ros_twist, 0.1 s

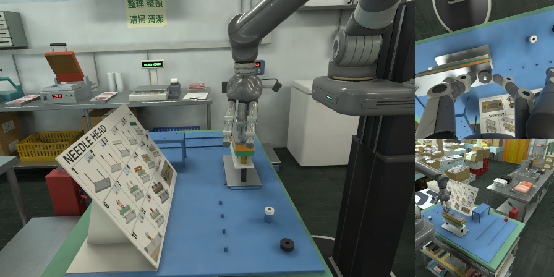R 438 147 190, -1 0 -100, 25 97 0, 36, tips 0 -30 176, 30 124 157, 0 28 178, -30 124 158. Base. Camera 541 902 458, 1 -94 -35, -100 0 -3

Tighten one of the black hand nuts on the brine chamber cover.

twist: {linear: {x: -0.008, y: 0.000, z: 0.005}, angular: {x: -0.01, y: 0.01, z: 1.90}}
gripper: {position: 0.036}
thumb: {thumb_x: 0.000, thumb_y: 0.000, thumb_z: 0.000}
index: {index_x: 0.000, index_y: 0.000, index_z: 0.000}
middle: {middle_x: 0.000, middle_y: 0.000, middle_z: 0.000}
ring: {ring_x: 0.000, ring_y: 0.000, ring_z: 0.000}
cmd_vel: {linear: {x: 0.000, y: 0.000}, angular: {z: 0.00}}
